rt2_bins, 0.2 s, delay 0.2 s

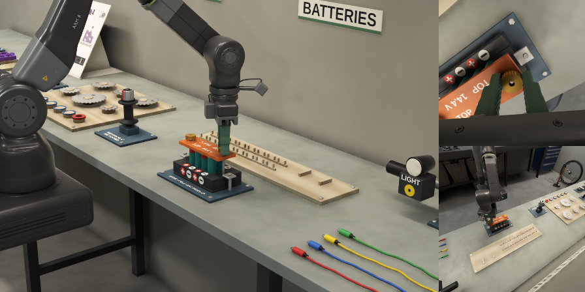R 480 -194 109, 0 0 -100, -49 -87 0, 25. Camera -531 -1463 693, 58 74 -34, 79 -62 1

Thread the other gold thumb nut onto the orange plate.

0 128 128 128 128 128 42 233
